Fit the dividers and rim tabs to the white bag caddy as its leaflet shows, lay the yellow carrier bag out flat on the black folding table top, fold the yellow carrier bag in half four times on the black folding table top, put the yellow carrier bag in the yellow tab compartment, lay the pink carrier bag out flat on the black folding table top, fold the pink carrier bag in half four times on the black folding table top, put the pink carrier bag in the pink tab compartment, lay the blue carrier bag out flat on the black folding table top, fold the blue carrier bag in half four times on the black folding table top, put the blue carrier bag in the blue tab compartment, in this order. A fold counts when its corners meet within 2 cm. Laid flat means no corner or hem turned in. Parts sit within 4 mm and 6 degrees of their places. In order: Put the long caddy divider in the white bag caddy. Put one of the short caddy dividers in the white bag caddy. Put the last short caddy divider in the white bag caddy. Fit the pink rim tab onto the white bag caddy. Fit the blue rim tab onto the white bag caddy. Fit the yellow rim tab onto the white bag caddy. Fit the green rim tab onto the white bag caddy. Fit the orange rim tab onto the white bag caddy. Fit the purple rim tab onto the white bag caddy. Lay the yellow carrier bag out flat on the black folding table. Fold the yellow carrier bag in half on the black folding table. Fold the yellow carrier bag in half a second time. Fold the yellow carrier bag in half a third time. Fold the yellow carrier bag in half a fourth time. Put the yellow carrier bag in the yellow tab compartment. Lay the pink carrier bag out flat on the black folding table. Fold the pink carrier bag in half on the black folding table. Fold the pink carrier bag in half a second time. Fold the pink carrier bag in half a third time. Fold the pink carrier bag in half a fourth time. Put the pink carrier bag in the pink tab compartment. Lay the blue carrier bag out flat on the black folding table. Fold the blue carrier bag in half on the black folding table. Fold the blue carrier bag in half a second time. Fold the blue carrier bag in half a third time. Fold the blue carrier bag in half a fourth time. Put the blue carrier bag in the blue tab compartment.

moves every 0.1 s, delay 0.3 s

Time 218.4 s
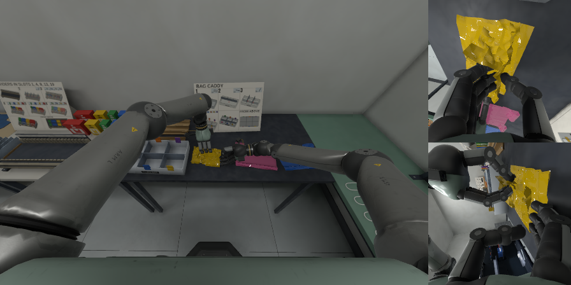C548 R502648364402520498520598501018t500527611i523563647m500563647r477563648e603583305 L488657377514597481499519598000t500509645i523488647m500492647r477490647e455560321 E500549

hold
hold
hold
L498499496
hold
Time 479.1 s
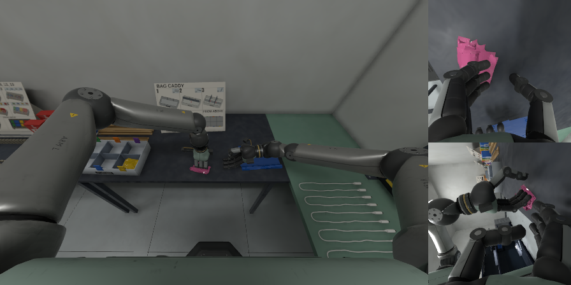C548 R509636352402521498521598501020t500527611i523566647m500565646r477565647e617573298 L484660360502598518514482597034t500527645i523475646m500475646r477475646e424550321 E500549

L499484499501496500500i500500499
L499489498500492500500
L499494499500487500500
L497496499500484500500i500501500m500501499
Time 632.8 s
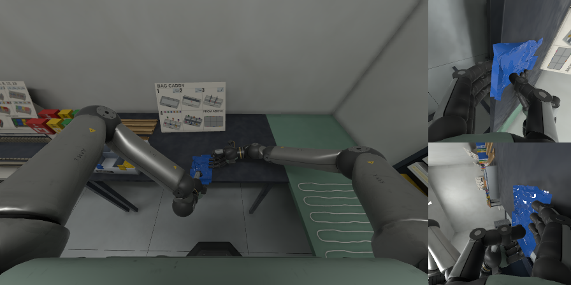C548 R490647359402520499520598500019t500527611i523564647m500564647r477564647e600583307 L481664333513570571499429570021t500526646i523486647m500488647r477488647e423561320 E500549

Lt500494500i500506498m500504499
Lt500494500i500505498m500504499
Lt500494499i500505498m500505498
Lt500494499m500505498
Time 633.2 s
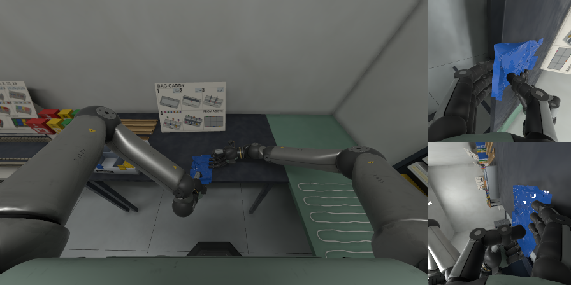C548 R490647359402520499520598500019t500527611i523564647m500564647r477564647e600583308 L481664333513570571499429570014t500522646i523487648m500491646r477490647e423562320 E500549

Lt500493499i500505498m500506498
Lt500494499
hold
hold
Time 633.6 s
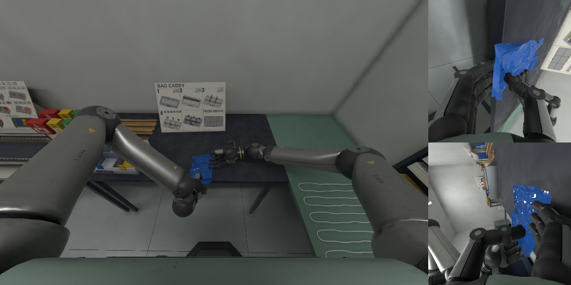C548 R490647359402520499520598500019t500527611i523564647m500564647r477564647e600583308 L481664333513570570499429570006t500515645i523489647m500492646r477490647e423562320 E500549

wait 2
R499496499
R499492499
R500493501
R500496502
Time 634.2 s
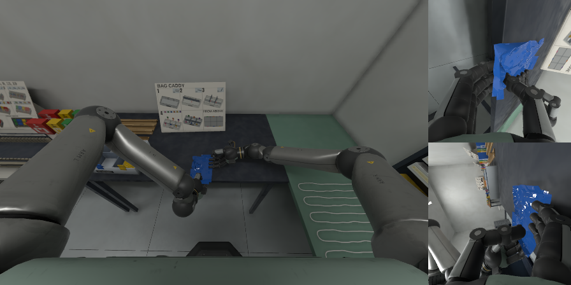C548 R490647359402520499520598500019t500527611i523564647m500564647r477564647e600583308 L481664332513570570499429571001t500511645i523489646m500492646r477490647e423562320 E500549

R500498503
R500500503
R500501501
R500503500
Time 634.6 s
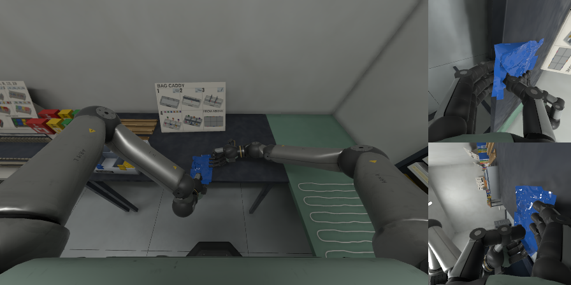C548 R490645360402520499520598500021t500527611i523566647m500565647r477565647e601582308 L481664332513570570499429571001t500511645i523489646m500492646r477490647e423562320 E500549

R500505499
R499505499 L500497501500500500500
R499503499 L500492503496500500500
L500487505493500500500e484485498
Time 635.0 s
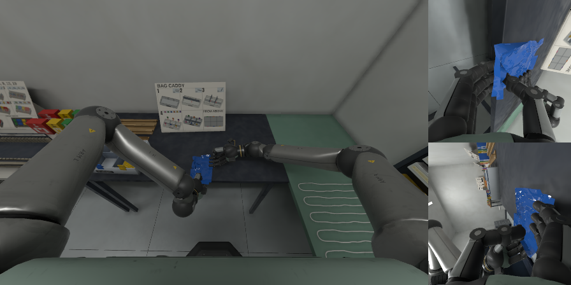C548 R491645361402520499520598500021t500527611i523566647m500565647r477565647e600583308 L481664332513570570499429571001t500511645i523489646m500492646r477490647e423562320 E500549

L500484507492500500500e476488495
L500484508491500500500t500497499i500499500e479486495
L501485509491500500500
L501486507491500500500i500498501
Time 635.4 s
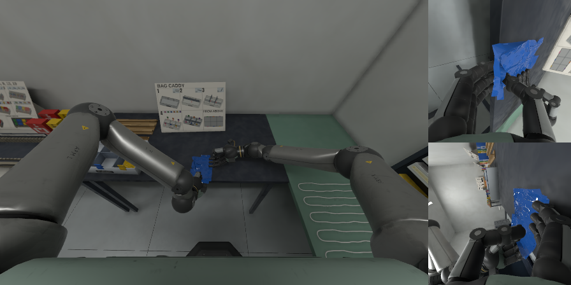C548 R490647361402520499520598500020t500527611i523565647m500565647r477565647e599584308 L481662333513573567499433574001t500511645i523490646m500492646r477490647e419559320 E500549

L500487507490500500500
L500488508490501500500
L500489509488500500500
L500489510486500500500
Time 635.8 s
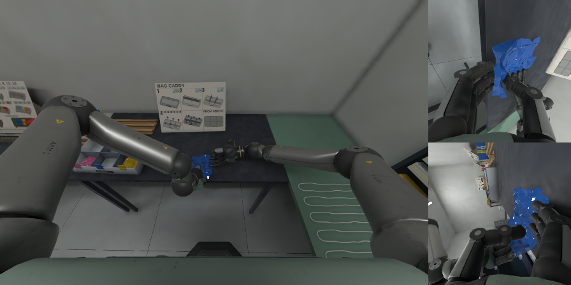C548 R490647361402520499520598500020t500527611i523564647m500564647r477564647e599583308 L482656336513582555498445583000t500511645i523489646m500493646r477490647e412552318 E500549

L500489512486500500500
L500490512486500500500
L500491513486500500500
L500493513485500500500
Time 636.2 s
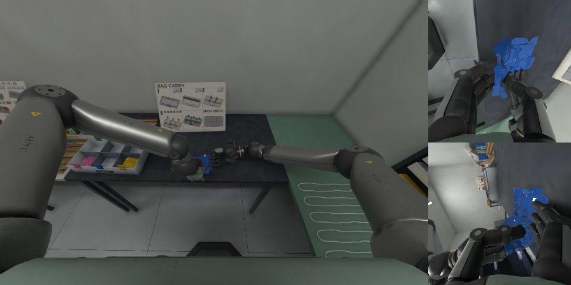C548 R490647361402520499520598500020t500527611i523564647m500564647r477564647e599583308 L482651340513591539498461592000t500511645i523488647m500493646r477490647e408545316 E500549

L500495512486500500500e510494503
L500497512488500500500e512498504
L500498512489500500500e511500504
L500499512489500500500
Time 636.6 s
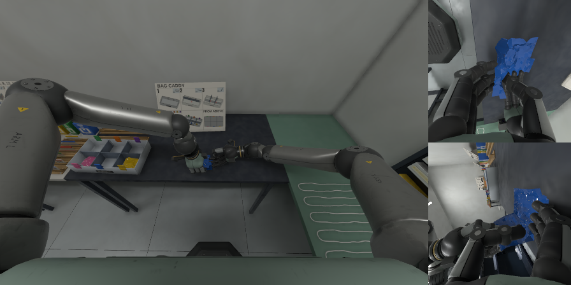C548 R490647361402520499520598500020t500527611i523564647m500564647r477564647e599583308 L482648345513597521498479598000t500511645i523488647m500493646r477490647e408542316 E500549

L500498513489500500500
L500499512489500500500
L500499511489500500500
L500500512490500500500
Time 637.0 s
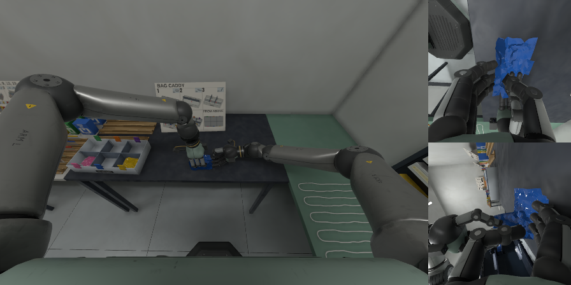C548 R490647361402520499520598500019t500527611i523564647m500564647r477564647e599583308 L482647351514599501499499600000t500511645i523488647m500493646r477490647e413541318 E500549

L500502512492500500500
L500504511493500500500
L499506511492500500500
L500506511493500500500
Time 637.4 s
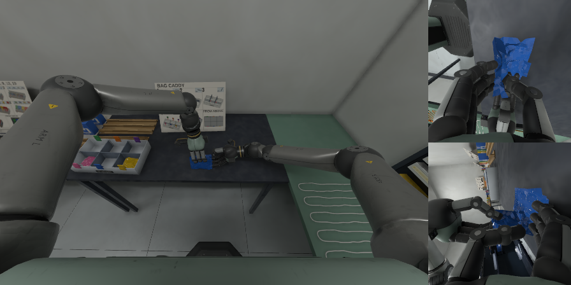C548 R490647361402520499520598500019t500527611i523564647m500564647r477564647e599583308 L482647356514598484499516599000t500511645i523488647m500493646r477490647e422543320 E500549

L500507509494500501500
L500506507495500500500
L500507507496500500500
L499508505497500500500
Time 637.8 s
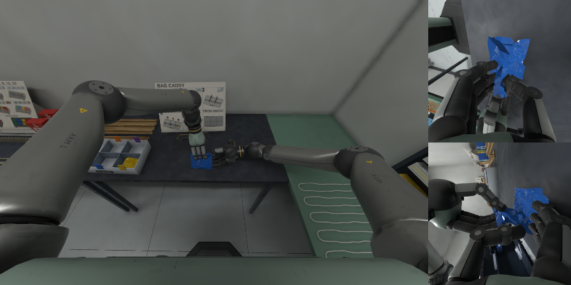C548 R490647361402520499520598500019t500527611i523564647m500564647r477564647e599583308 L482649361515595473499527596000t500511645i523488647m500493646r477490647e434547322 E500549

L499509504497500500500
L499509504497499500500
L500510503498499500500
L500509502498500500500
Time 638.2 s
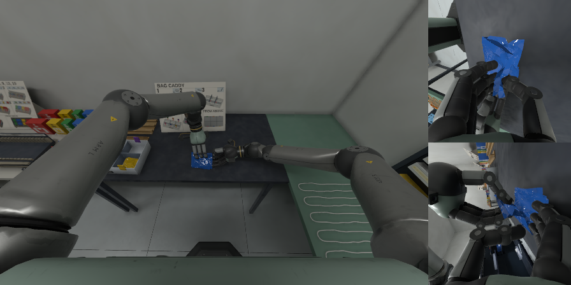C548 R490647360402520499520598500019t500527611i523564647m500564647r477564647e599583308 L482652364514593467499534594000t500511645i523488647m500493646r477490647e445552323 E500549

L499505500
hold
hold
hold
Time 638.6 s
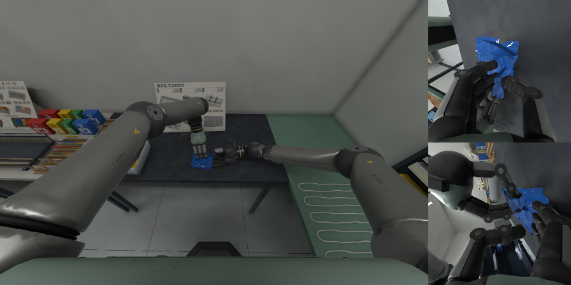C548 R490647360402520499520598500019t500527611i523564647m500564647r477564647e599583308 L482656366515592463498538593000t500511645i523488647m500493646r477490647e455560321 E500549

hold
hold
L499499497
hold
